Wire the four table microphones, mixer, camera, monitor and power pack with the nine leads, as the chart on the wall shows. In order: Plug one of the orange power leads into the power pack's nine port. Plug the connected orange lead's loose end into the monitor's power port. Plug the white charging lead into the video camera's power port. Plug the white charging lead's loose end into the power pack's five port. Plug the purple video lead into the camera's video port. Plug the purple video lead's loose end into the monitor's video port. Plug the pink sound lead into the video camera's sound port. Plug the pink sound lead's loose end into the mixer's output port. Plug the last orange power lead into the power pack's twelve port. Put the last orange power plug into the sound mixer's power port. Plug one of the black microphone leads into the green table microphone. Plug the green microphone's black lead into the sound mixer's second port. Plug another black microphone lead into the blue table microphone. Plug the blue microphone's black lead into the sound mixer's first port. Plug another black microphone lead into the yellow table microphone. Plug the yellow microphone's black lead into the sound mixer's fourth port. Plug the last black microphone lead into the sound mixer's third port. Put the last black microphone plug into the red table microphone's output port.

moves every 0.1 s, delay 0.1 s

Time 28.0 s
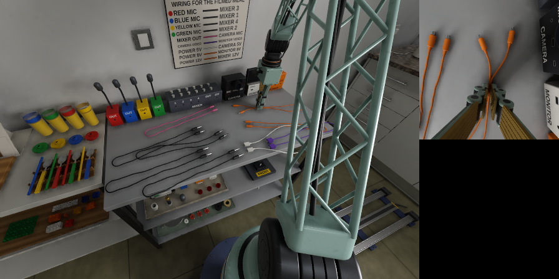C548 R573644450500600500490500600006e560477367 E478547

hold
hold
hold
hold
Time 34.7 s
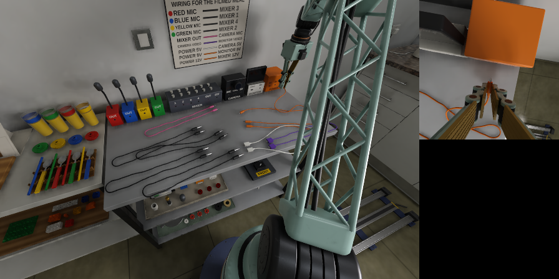C548 R613630485498600501593501537011e582498382 E478547

R496510512
R497507508
R498503504
R499501501
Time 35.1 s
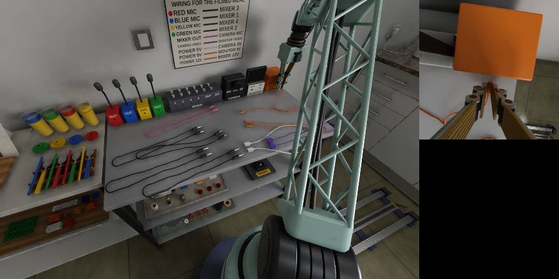C548 R612635491499600501594500535011e582503386 E478547

hold
hold
R498500503
R497499507
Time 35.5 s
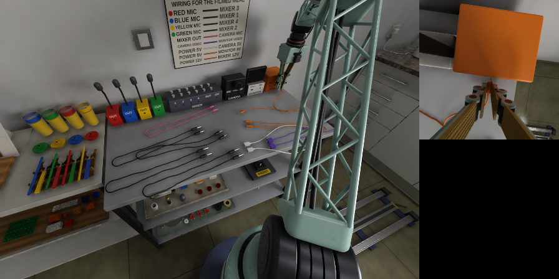C548 R612635491499600502594500535011e582503386 E478547

R497500508
R497500507
R497500507
R496501508
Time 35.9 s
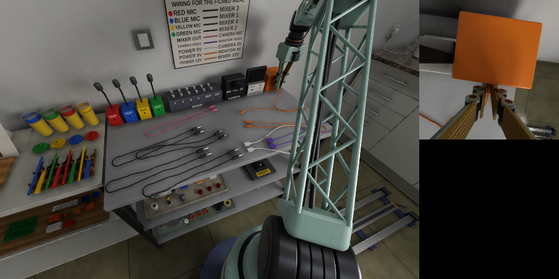C548 R611635494499600501594500535011e581505388 E478547

R496500510
R496501512
R496501511
hold
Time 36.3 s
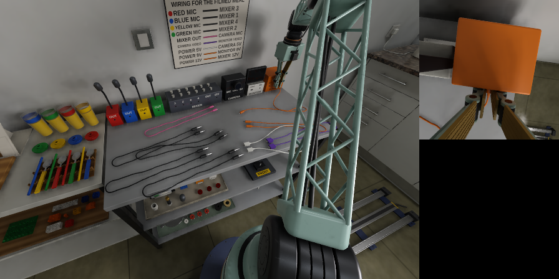C548 R610635496499600500593501536011e581508391 E478547

hold
R498501505
R499501503
R499501501
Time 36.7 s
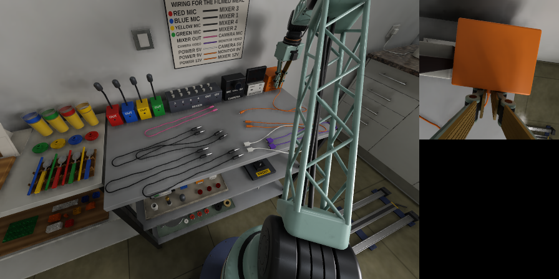C548 R610635496499600500593500536011e581508390 E478547

R499500500
R499500500
R499500500
hold
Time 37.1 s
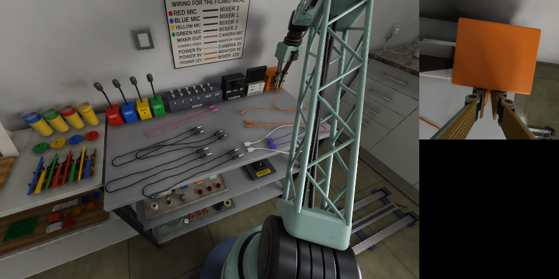C548 R610635496499600502594500535011e581506389 E478547

hold
R499500499501500500513
hold
hold
hold
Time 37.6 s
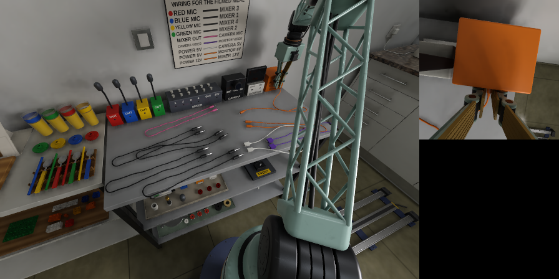C548 R610635496500600503594499535019e580505389 E478547

hold
hold
R501492499
R502482495
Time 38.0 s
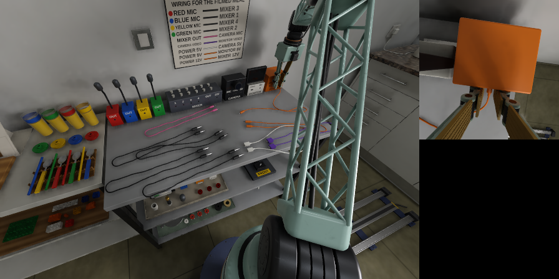C548 R610635496499600503594500535024e581505389 E478547

R506476485
R509477475500498501500
R505484471499491501500
R498492471499485500500
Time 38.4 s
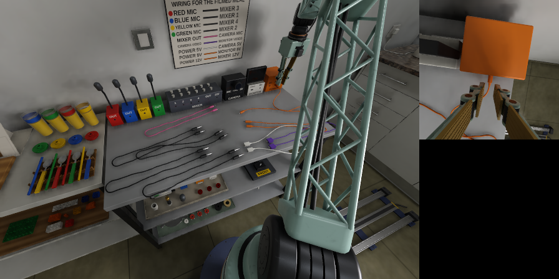C548 R612627490499600503593500536024e581497382 E478547

R488498475499482500500
R482498476499482500500
R477499479499482500500
R476499481499482501500
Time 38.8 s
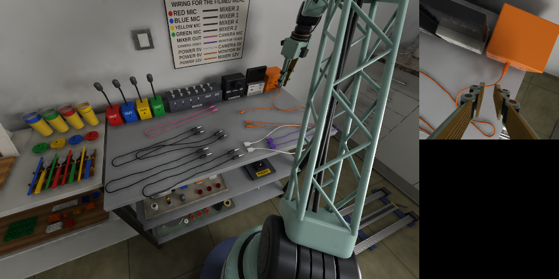C548 R608624478498600503581499559024e579487374 E478547

R474499483499481501500
R474500484499481501500
R473500484499482501500
R474500484499482501500
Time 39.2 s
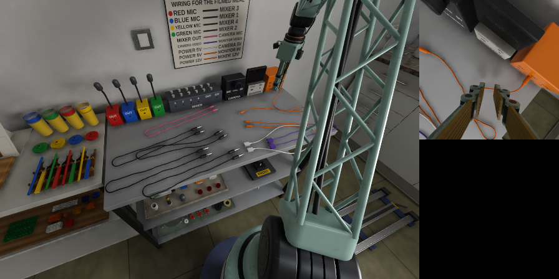C548 R597624470497600503561499579024e573481369 E478547

R473499484499482501500
R474500484499482501500
R474500484499482501500
R474500484499482501500
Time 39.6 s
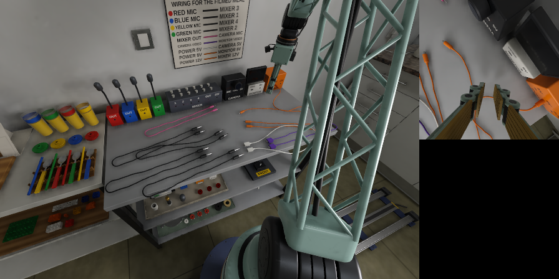C548 R585624463497600502536499593024e567476364 E478547

R474500484499482501500
R473499484499482501500
R473500485499482501500
R474501485499482501500
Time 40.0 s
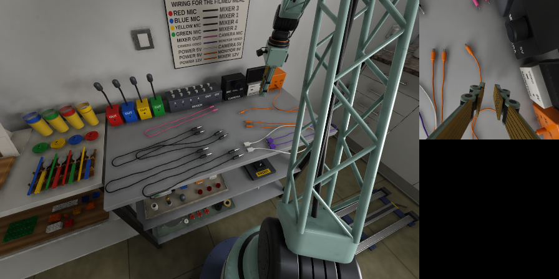C548 R573624456496600501509499600024e561471360 E478547

R474500484499482501500
R474499484499482501500
R473500484499482502500
R473500484499482502500
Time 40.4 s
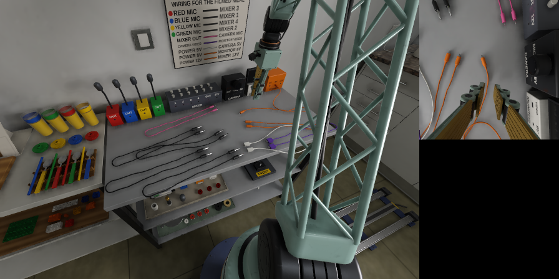C548 R562624449496600500481499598024e555468356 E478547

R474500484499482501500
R474500485499482501500
R477500486499484501500
R481500489499487501500
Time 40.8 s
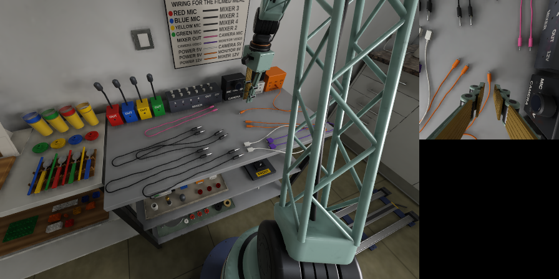C548 R550625442495600498454499589024e549465353 E478547

R490500493499493501500
R497500498
hold
hold
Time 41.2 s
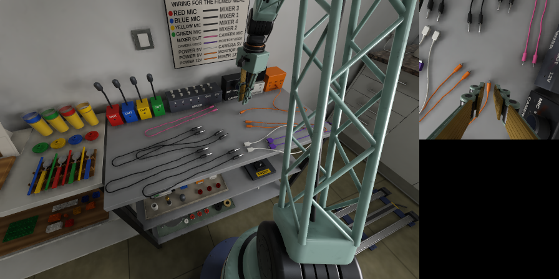C548 R545624439496600497443500582024e546464351 E478547

R501507502
R503515503
R505522504
R505525504
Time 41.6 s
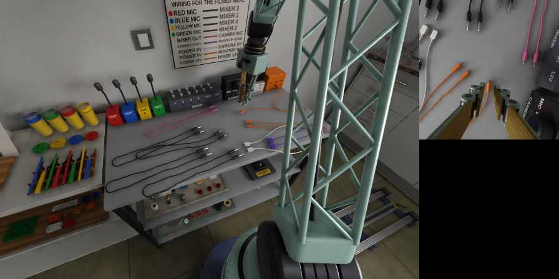C548 R546628439495600497444500583024e547465354 E478547

R505526503
R504523503
R503519501
R501516501
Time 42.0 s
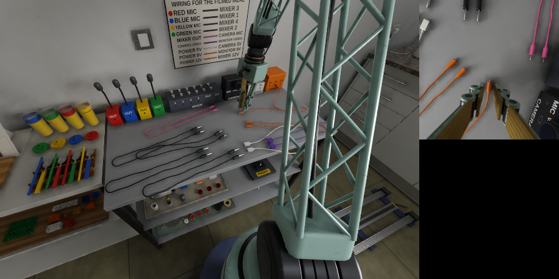C548 R548638441495600496444500583024e548471361 E478547

R500512500
R500509500
hold
R500502500500500500490
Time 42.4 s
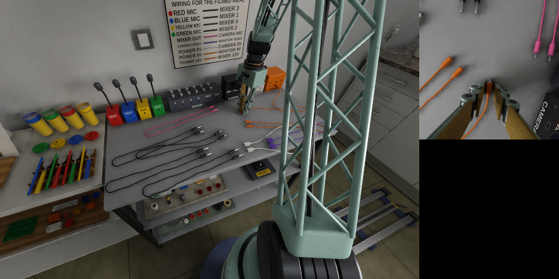C548 R548644441495600496444500583024e549473364 E478547

R500502500500500500490
R500502500500500500490
R500502500500500500490
R500501500500500501486
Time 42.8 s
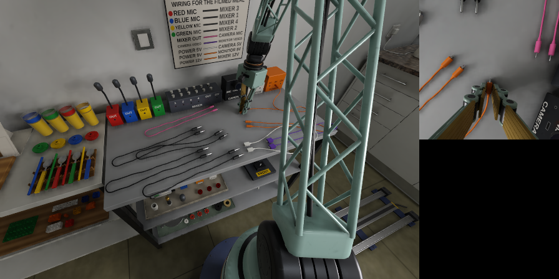C548 R548644441495600497444500583014e548473364 E478547

hold
R500501500500500500500
R500501500
hold
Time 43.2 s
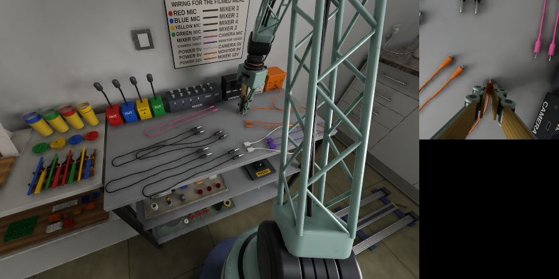C548 R548644441495600497444500583011e549473364 E478547

hold
R500492500
R500483500500501500500
R501476500500506500500
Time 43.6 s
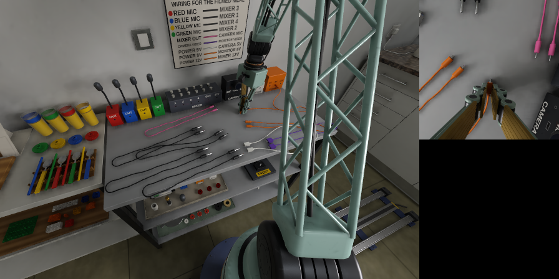C548 R548643441495600497444500583011e549473363 E478547

R503477502500512500500
R506478504499516500500
R508480506499518500500
R511484508499518500500
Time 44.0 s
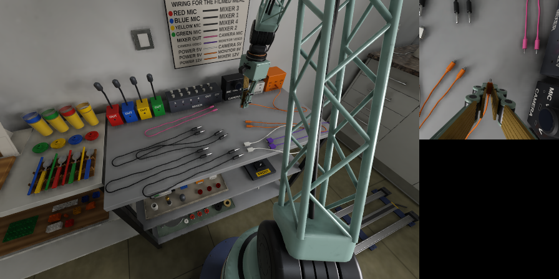C548 R549633442494600498458499591011e549468357 E478547

R514486509500518500500
R515489510500518500500
R517491511500518500500
R518494512500518500500
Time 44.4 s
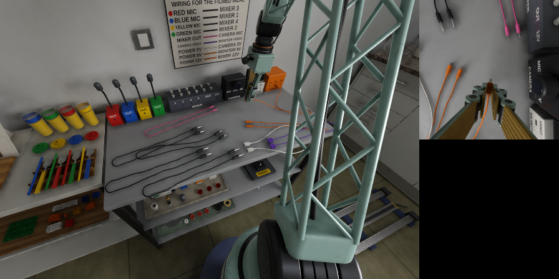C548 R555626446494600499485500599011e552467356 E478547

R518496512500518500500
R518497512501518499500
R518499512501518499500
R518499512501519499500
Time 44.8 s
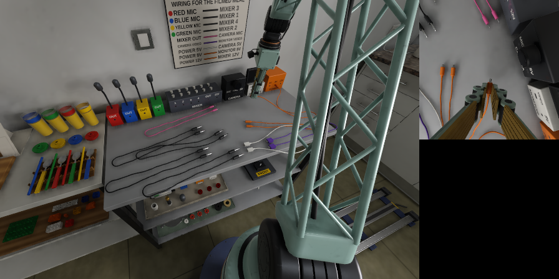C548 R563624451493600500513501599011e557469357 E478547

R518500512500519499500
R518500512500518499500
R518501512500518499500
R518501513501518499500
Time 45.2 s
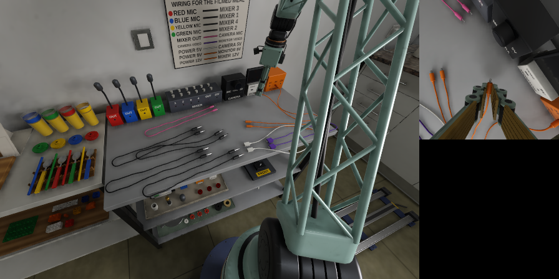C548 R571624456494600502541501591011e560471360 E478547

R518502514501518500500
R517503514501518500500
R516503515501518499500
R515503516501518499500
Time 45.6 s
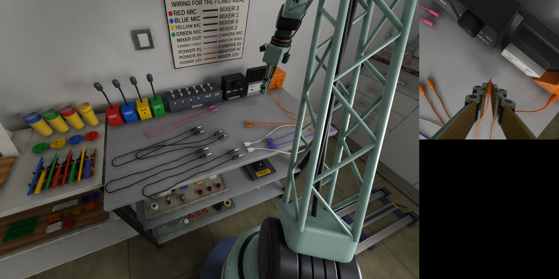C548 R579625462494600503565501576011e564475363 E478547

R514505516501518499500
R512507517501518499500
R509508517501518499500
R506511518501517499500
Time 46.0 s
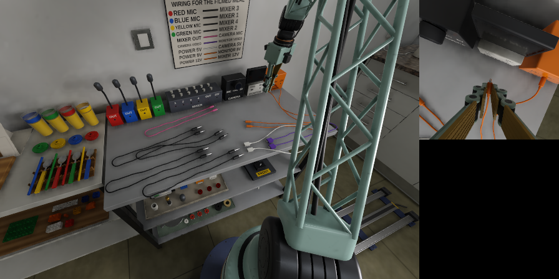C548 R585627469496600504584501555011e567479368 E478547

R502513518501515500500
R499513517501509500500
R497513515
R496510512
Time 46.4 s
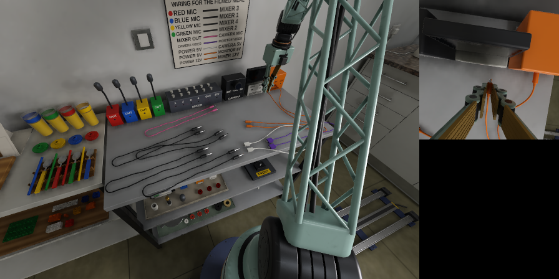C548 R586632477497600505593501536011e568486375 E478547

R497508508
R498503504
hold
hold
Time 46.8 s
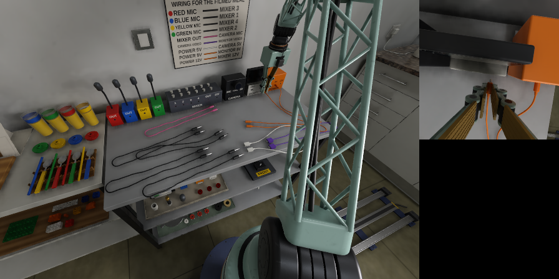C548 R585636481498600505593500536011e567489378 E478547

hold
R499499503
R498499506
R498499507
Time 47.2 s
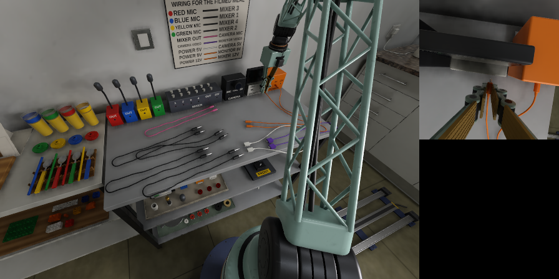C548 R585635482497600506593500536011e567489378 E478547

R498500507
R497500508
R496501508
R496500509
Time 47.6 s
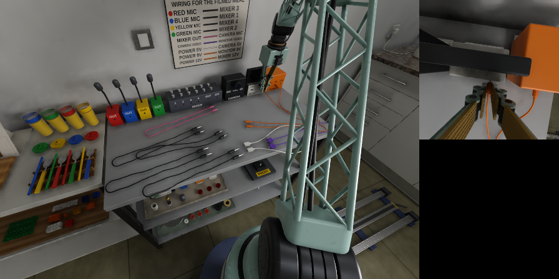C548 R584635484497600505593501536011e567491380 E478547

R496500511
hold
R498500506
hold
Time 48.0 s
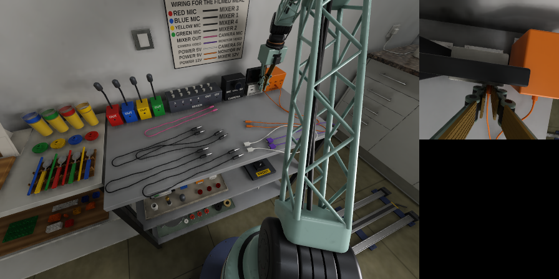C548 R583635486498600503593501536011e566493382 E478547

hold
R499500504
R499500503
R500500501
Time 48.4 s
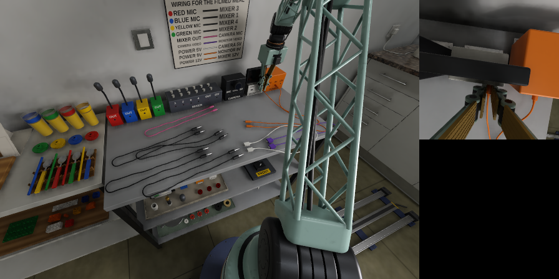C548 R583635486498600504593501536011e566493382 E478547

R500500500
hold
R500500499
hold
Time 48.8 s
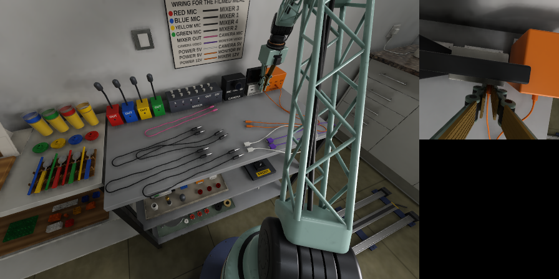C548 R583635486498600506593500536011e567492381 E478547

hold
R500500499500500500513
hold
hold
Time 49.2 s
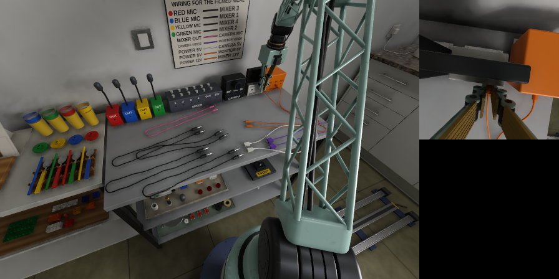C548 R583635486497600506593500536011e567491381 E478547

hold
hold
hold
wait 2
R501491498
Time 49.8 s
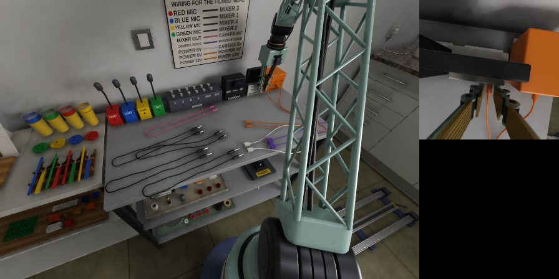C548 R583635486497600506593500536024e567491381 E478547

R502482495
R505476485
R508478475499499500500
R507483464500493500500
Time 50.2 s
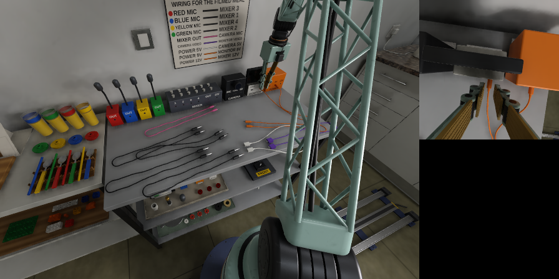C548 R584629483498600506593500536024e567487376 E478547

R502491457501486501500
R495497455501482501500
R489498455501482501500
R484499456500482501500
